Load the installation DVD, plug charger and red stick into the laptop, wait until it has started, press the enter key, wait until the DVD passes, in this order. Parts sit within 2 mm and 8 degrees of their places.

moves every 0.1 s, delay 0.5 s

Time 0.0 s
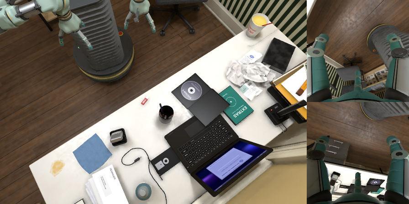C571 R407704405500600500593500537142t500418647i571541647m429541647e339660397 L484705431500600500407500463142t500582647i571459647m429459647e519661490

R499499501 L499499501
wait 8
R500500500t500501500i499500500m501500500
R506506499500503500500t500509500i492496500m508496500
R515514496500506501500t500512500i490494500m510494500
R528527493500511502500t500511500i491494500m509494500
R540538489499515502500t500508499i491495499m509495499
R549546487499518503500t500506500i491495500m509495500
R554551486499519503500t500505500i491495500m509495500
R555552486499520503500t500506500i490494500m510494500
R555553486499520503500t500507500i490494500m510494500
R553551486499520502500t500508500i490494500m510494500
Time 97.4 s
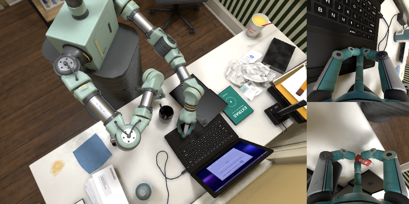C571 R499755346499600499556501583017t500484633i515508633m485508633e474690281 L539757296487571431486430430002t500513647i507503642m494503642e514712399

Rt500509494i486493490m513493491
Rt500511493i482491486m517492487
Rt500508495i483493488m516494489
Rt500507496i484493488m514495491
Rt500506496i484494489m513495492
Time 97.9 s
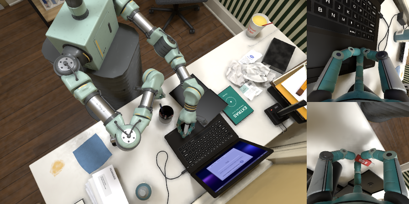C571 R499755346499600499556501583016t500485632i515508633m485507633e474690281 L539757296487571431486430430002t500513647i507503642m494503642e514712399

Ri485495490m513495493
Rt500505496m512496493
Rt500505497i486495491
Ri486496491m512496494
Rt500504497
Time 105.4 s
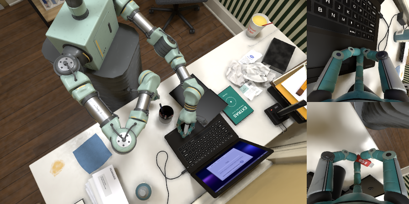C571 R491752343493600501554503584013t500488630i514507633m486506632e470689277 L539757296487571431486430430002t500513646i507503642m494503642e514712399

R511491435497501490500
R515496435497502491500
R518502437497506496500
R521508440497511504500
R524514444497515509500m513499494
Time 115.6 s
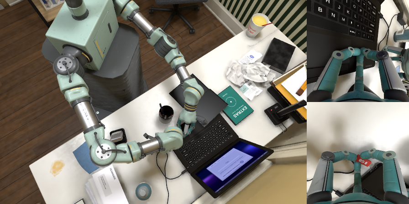C571 R504760280474597496572522565013t500489631i514507633m486507632e453684266 L539757296487571431486430430003t500514646i507503642m494503642e514712399

R506499502499494502500i485497490m512500495
R505498502
R504498501
hold
R502498500
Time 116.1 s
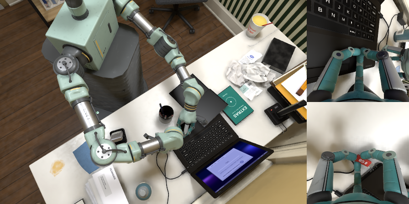C571 R504760280474596496571522567013t500488631i515507633m486507632e454684267 L539757296487571431486430430003t500514646i507503642m494503642e514712399

R502498500
R502497500501501499500
R501499501503503496500e494500497
R500502502506506493500
R498505503509508490500
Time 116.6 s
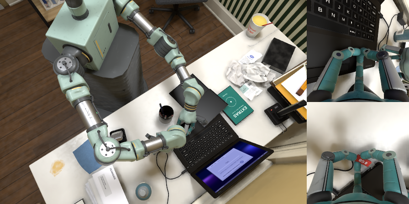C571 R506760280472596494567524570013t500488631i515507633m486507632e457684268 L539757296487571431486430430003t500514646i507503642m494503642e514712399

R498506503510509488500
R498504503i486498490
R499502502505505494500
R499500502502502497500
R500499501
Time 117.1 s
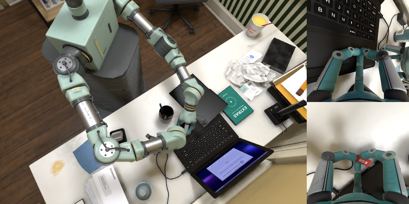C571 R507760281475597496569521569013t500488631i515507633m486507632e456684267 L539757296487571431486430430003t500514646i507503642m494503642e514712399

hold
hold
Rm512499494
hold
hold
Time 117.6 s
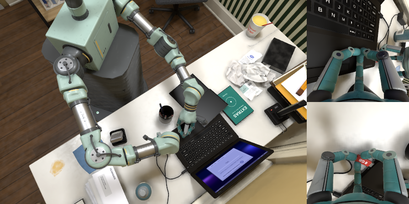C571 R507761282485599507576507565013t500488631i515507633m486507632e448687264 L539757296487571431486430430003t500514646i507503642m494503642e514712400

Lt500496499
hold
Ri485498490
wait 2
R500500502501502498500
R500502503503505495500
R500503504505506493500
R502503504505505493500t500501499
R503501504504502494500
R505500505
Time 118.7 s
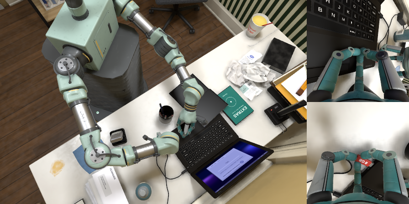C571 R507761282486599507576506564013t500489631i515508633m486507632e448687264 L539757296487571431486430430003t500513647i507503642m494503642e514712400

R506499505i484498490
R507499506t500503498i483497488m514498493
R508499506i482497488
R508499506t500504497
Ri483498489m514500494
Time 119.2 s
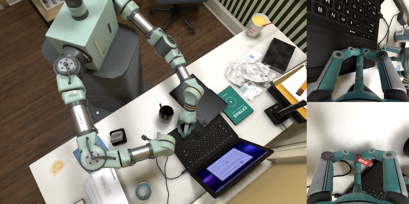C571 R507763283493599513580498560013t500488631i515507633m486507632e444689263 L539757296487571431486430430003t500513647i507503642m494503642e514712400

R506498504
Ri483498489
Rt500505497
Ri482498488m514500493
hold
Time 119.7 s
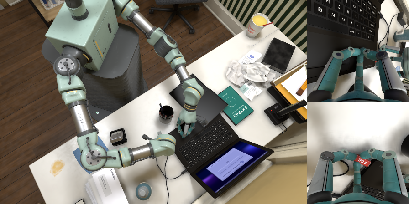C571 R508763284494599514580496560013t500487631i515506632m486505631e444689263 L539757296487571431486430430003t500513647i507503642m494503642e514712400

hold
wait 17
Rt500506496m514500494
hold
hold
hold
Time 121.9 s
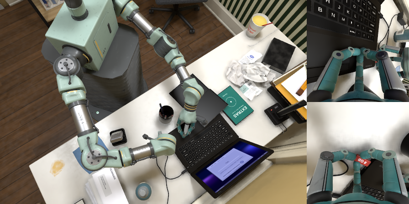C571 R509763284494599514580496560013t500487631i515506632m486505632e445689263 L539757296487571431486430430003t500513647i507503642m494503642e514712400

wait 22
R503499503
R501499501
R500499500i482499489m514501494
R499499499t500505497i488496492m510501496
R499499500t500501499i495499498m504500499
R499499500t500499500i501500500m499500500
Rt500497500i502501500m498501500
Rt500496500i503502499m498502499
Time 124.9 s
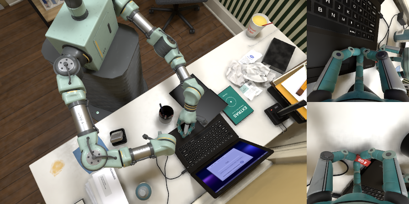C571 R509763284494599514580496560013t500487631i515506632m486505632e445689263 L539757296487571431486430430003t500513647i507503642m494503642e514712400

Rt500495501i503502500m497502500
Rt500494501i504504500m495505501
Rt500495501i502504500m496505501
Rt500496501
hold
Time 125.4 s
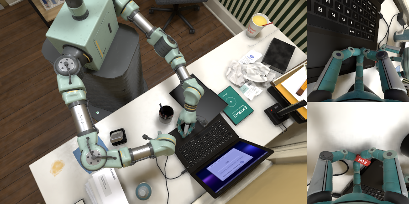C571 R508763284495599514580496560017t500485631i517506633m484505632e444689263 L539757296487571431486430430003t500513647i507503642m494503642e514712400

R499497500m500501500 L499506502
R499488500 L499499502
R499477499t500496500i503502500m497502500 L500488503502500501500
R504468495500501499500t500490502i510506504m490506504 L506475509
R510463491500501497500t500487508i516509512m485509512 L514463515i499495501
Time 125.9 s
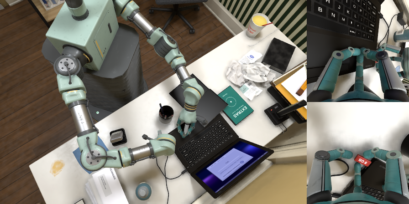C571 R508763284494599513580496561029t500478632i520511632m480511633e444689263 L539757296487571431486430430003t500513647i507503642m494503642e514712400

R519464487501502495500t500485511i513508511 L521452523t500494497i494501497m506499497
R527468482501502493500i508505507m492505507 L525449529t500486492i484508488m516507488
R534472480501502491500t500493505 L527451538t500502502i505496502m496496502
R538476479501502490500t500498501 L527457546m494495503e526485537
R541478482501503490500t500498500 L525464555i506495503e526492546
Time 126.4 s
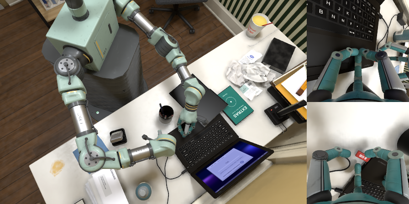C571 R509757282495599514580496560043t500471634i525514635m474515635e443687262 L540754297487572432487431429002t500511646i508497645m494496645e515711400

R543481486501503490500t500501499 L524469561500500500500t500499501i503498501m497498501e524496551
R546484492501503490500t500501500 L522472565t500497500i501500500m499500500e523496554
R548488498501503489500 L522474566t500496500i503498500m496499500e520495554
R548492502501503489500 L522475567t500498499i501500499m499501499e517494553
R547495505501503489500 L522476566t500492495i489506493m510507493
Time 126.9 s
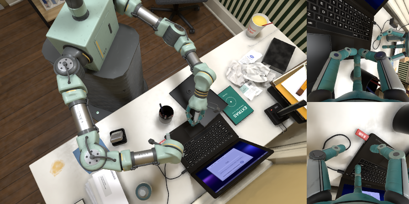C571 R520746276505599515580487558068t500458645i536521644m464521644e446683263 L549737309487572432487431429007t500510646i510494646m492492646e524703410

R541503506501502491500 L521476565t500498500i499501500m500501500
R533511506500502493500 L520477563t500499501i500500502m499500502
R521519504500501495500 L517480553i502499503m498500503
R511522503 L513484541i499501501
R504517502 L507490525i497502500m503502500
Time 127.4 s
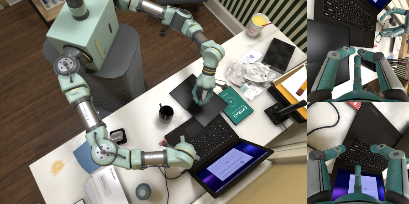C571 R538742273518597517580476555068t500458645i536521644m464521644e456683267 L558727333487572432487431429009t500507646i513492646m488492646e532702431

L503494514i496502500m504503500
Lt500499500i496502500m504503500
Li495503500m505503500
Lt500498499i496502498m504503498
Lt500495497i494504496m506504496
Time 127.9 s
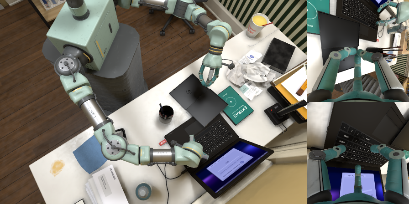C571 R549747275525595517579469553068t500458645i536521644m464521644e463687272 L565720353487572432487431429004t500505646i511494647m490493647e536699449

Lt500495498i494504496m506504496
Lt500495498
hold
hold
Li495503497m505503497
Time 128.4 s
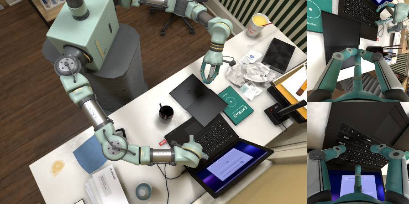C571 R549749275526595517579469553068t500458645i536521644m464521644e463688272 L565720355487572432487431429000t500506647i508495648m492495648e536698451

hold
R498497501 Lt500496498
L498499500
hold
Lm505503497
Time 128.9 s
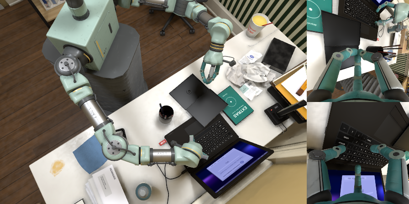C571 R549749275526595517579469553068t500458645i536521644m464521644e463688272 L565720355487572432487431429000t500505647i507495647m493495647e536698451

L499499501
hold
hold
R499505501 Lt500497498i496503497
R499512501
